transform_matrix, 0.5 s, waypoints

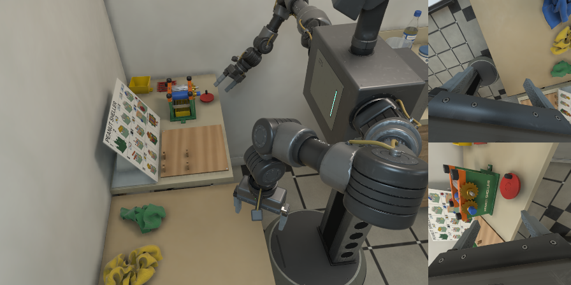R 403 -562 100, 74 10 -67, -58 -42 -70, 90. L 401 340 313, 0 0 -100, 84 -54 0, 110. Base. Camera 526 805 1059, -3 -71 -70, -99 10 -6
right matrix: 0.353 -0.576 0.737 0.403 -0.901 -0.422 0.102 -0.562 0.252 -0.700 -0.668 0.100; gripper: 0.090
left matrix: 0.539 0.842 0.005 0.401 0.842 -0.539 -0.001 0.340 0.002 0.005 -1.000 0.313; gripper: 0.110
base: 0.000 0.000 0.000

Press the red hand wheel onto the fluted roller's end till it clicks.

right matrix: -0.148 -0.910 0.387 0.412 -0.979 0.191 0.074 -0.582 -0.141 -0.368 -0.919 0.094
